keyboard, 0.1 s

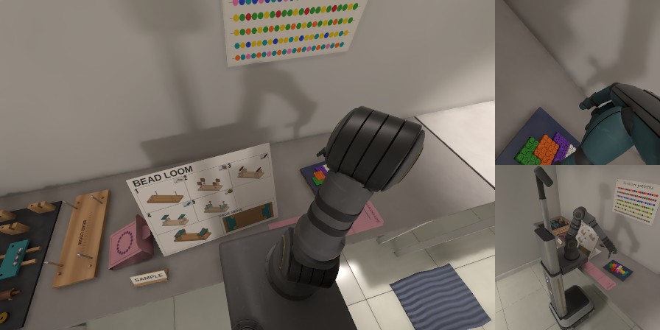R 284 586 418, 0 100 0, -30 0 95, 60, tips 13 -10 103, 13 89 104, 5 36 62. Base. Camera 724, 0 81 58, 100 0 0

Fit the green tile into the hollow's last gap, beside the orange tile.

esc
